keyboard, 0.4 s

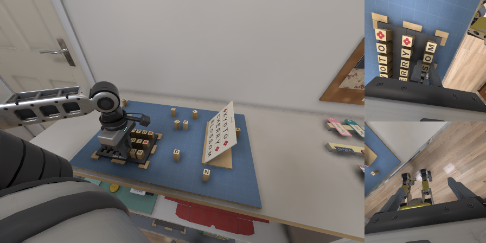R 286 168 11, 0 100 0, 80 0 -60, 110. L -187 386 303, 0 100 0, -21 0 -98, 17. Base. Head 37 40. Camera 432, 0 65 76, 100 0 0

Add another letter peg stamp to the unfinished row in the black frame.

L> z15
